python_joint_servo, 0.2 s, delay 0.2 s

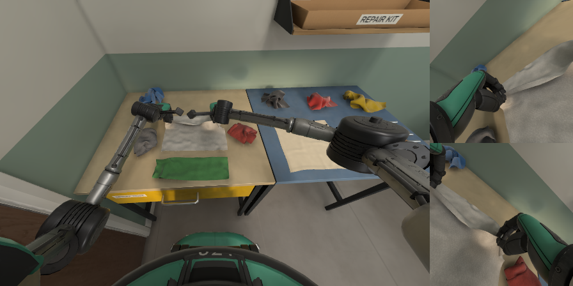R joints 75 21 -89 82 23 -59 75, 618 2 832, 20 2 -98, 98 8 20, 0, tips 16 46 121, 21 59 125, 4 56 124, -13 53 122, -28 56 109. L joints 29 20 -18 91 9 -62 23, 625 213 823, 18 0 -98, -98 -4 -18, 0, tips 16 -46 121, 20 -59 125, 4 -56 124, -13 -53 122, -28 -55 110. Torso joints 255. Base. Head 0 46. Camera 128 0 1300, 61 0 -79, 0 -100 0
right.servo_j([1.301, 0.367, -1.560, 1.433, 0.404, -1.038, 1.317])
right.gripper.move(0.000)
right.move_thumb(0.016, 0.046, 0.121)
right.move_index(0.021, 0.059, 0.125)
right.move_middle(0.004, 0.056, 0.124)
right.move_ring(-0.013, 0.053, 0.122)
right.move_little(-0.028, 0.056, 0.109)
left.servo_j([0.514, 0.344, -0.319, 1.583, 0.154, -1.085, 0.395])
left.gripper.move(0.000)
left.move_thumb(0.016, -0.046, 0.121)
left.move_index(0.020, -0.059, 0.125)
left.move_middle(0.004, -0.056, 0.124)
left.move_ring(-0.013, -0.053, 0.122)
left.move_little(-0.028, -0.055, 0.110)
torso.move(0.255)
base.move(0.000, 0.000, 0.000)
head.move(0.000, 0.803)

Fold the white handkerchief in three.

right.servo_j([1.301, 0.367, -1.560, 1.432, 0.404, -1.037, 1.316])
right.move_thumb(0.018, 0.066, 0.110)
right.move_index(0.020, 0.043, 0.119)
right.move_middle(0.004, 0.051, 0.121)
left.servo_j([0.482, 0.353, -0.310, 1.646, 0.132, -1.095, 0.417])
left.move_thumb(0.019, -0.066, 0.111)
left.move_index(0.020, -0.043, 0.119)
left.move_middle(0.005, -0.051, 0.122)
